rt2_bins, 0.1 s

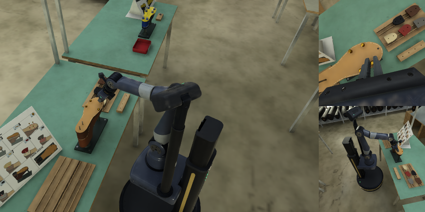R 464 -15 217, 48 -3 -88, -4 -100 1, 11. Base. Camera -262 831 1318, 28 -64 -72, -88 -48 8

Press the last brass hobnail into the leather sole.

0 128 128 128 128 128 128 255 128 128 128
